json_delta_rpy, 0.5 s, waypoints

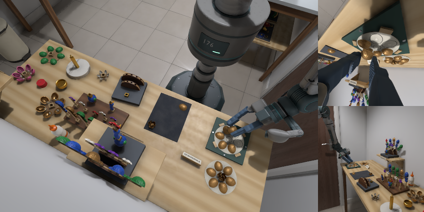R 540 243 61, 58 -49 -65, 70 71 8, 27. Base. Camera 872 80 699, -40 -20 -89, -49 87 3

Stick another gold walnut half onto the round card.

{"arm": {"position": {"x": -4.3, "y": 23.4, "z": -8.2}, "rotation": {"roll": 0.1, "pitch": -0.1, "yaw": -0.6}, "grip": 0.23}, "base": {"forward": 0.0, "left": 0.1, "turn_left": 0.0}}
